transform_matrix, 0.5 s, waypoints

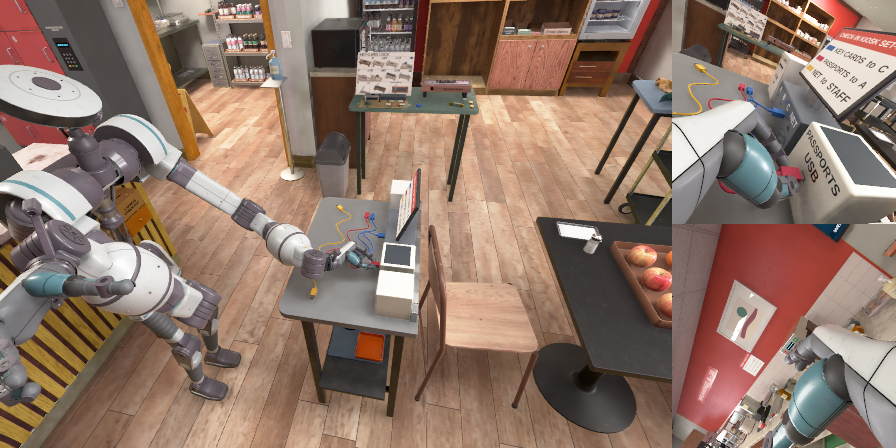R 606 -569 672, 99 -12 3, -13 -99 5, 119, tips 21 -14 152, 30 130 154, 6 130 155. L 887 160 62, 83 8 -55, 10 -100 0, 5, tips 24 -40 153, 24 -75 154, 9 -56 79. Base. Camera 993 -723 1023, -20 74 -65, 98 21 -6
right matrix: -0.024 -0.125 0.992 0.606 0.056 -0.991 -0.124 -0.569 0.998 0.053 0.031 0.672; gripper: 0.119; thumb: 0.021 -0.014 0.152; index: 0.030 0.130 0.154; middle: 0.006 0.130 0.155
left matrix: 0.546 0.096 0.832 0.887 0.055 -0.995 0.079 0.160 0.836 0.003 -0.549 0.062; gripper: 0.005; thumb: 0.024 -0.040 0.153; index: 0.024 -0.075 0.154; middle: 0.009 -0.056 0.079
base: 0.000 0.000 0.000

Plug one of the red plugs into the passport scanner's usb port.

right matrix: -0.023 -0.125 0.992 0.607 0.056 -0.991 -0.124 -0.569 0.998 0.053 0.030 0.671
left matrix: 0.540 0.121 0.833 0.900 0.131 -0.990 0.059 0.160 0.831 0.077 -0.550 0.061; gripper: 0.000; thumb: 0.026 -0.060 0.147; index: 0.027 -0.056 0.148; middle: 0.009 -0.055 0.079
